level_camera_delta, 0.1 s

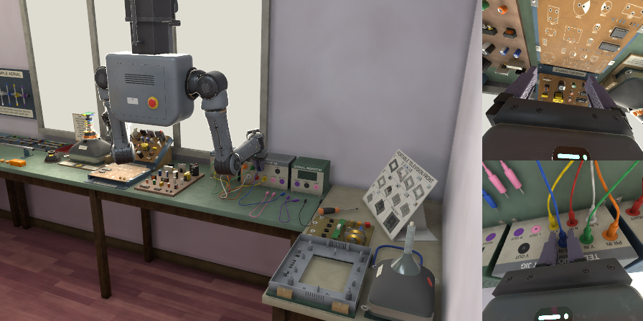R 101 775 2137, 16 92 36, -91 0 41, 21. L -635 703 2249, 16 92 36, -92 0 40, 94. Base. Camera 887, 0 33 95, 100 0 0

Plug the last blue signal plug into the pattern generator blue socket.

R503483487500499501500 L500500500 B500500500
